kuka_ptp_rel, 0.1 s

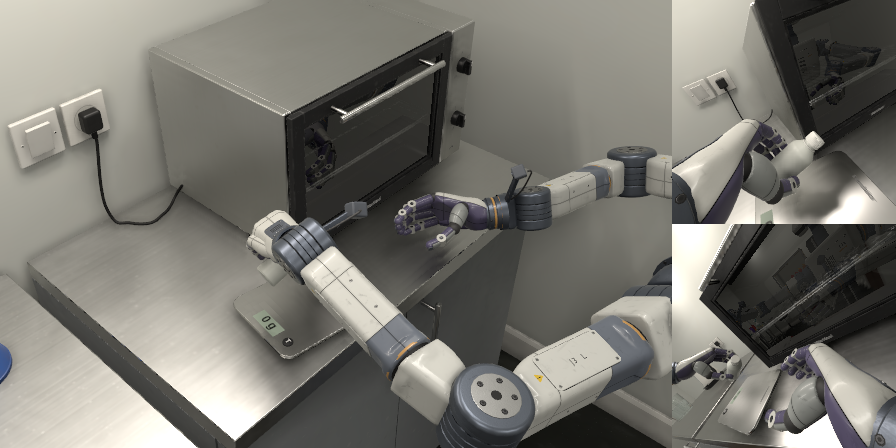R joints 68 7 -81 101 3 -40 146, 507 264 73, -1 98 -20, 100 2 7, 62, tips 15 8 124, 21 86 126, 4 86 125, -13 86 121, -27 88 109. L joints -36 96 46 87 115 -48 -4, 573 495 108, 25 -33 -91, -96 3 -27, 35, tips 16 -21 124, 21 -72 125, 4 -71 125, -12 -70 122, -28 -68 109. Torso joints 534. Camera -187 1042 909, 60 -51 -62, -65 -76 0

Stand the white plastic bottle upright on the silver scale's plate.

R: GRIP(62.3)
L: PTP_REL {A1 0.51, A2 -1.61, A3 0.05, A4 0.99, A5 0.11, A6 0.88, A7 2.26}
L: GRIP(20.4)
